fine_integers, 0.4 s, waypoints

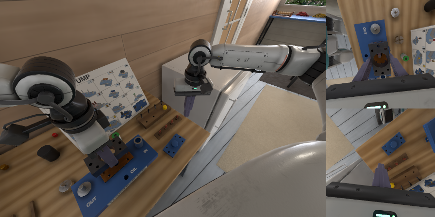R 418 -278 918, 0 0 -100, 38 92 0, 0. L 353 57 951, 0 0 -100, 93 36 0, 58. Base. Camera 143 -34 1311, 63 -29 -72, -42 -91 0
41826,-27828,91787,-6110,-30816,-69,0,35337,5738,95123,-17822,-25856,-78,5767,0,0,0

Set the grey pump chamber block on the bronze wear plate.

41792,-27817,91788,-6111,-30818,-76,30,34994,5243,95024,-17842,-25869,2,4754,-21,-4,0
